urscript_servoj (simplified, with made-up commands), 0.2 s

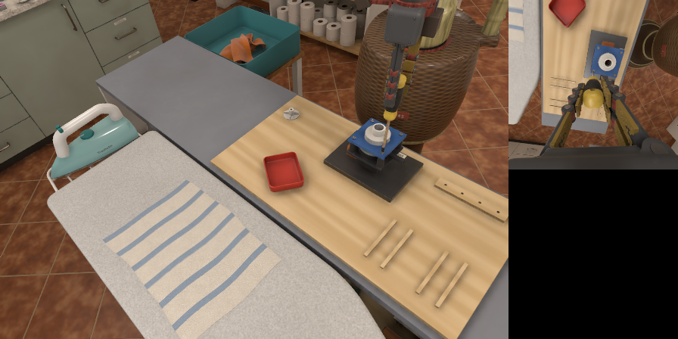R joints 1 5 20 90 0 65 -84, 578 -6 292, 0 0 -100, -99 13 0, 31. Torso joints 247. Camera 1192 33 747, -56 -35 -75, -41 90 -12
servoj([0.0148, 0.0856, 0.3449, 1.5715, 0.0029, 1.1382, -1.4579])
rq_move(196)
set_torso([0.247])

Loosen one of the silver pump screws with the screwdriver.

servoj([0.0139, 0.0805, 0.3478, 1.5760, 0.0031, 1.1356, -0.9073])
rq_move(213)
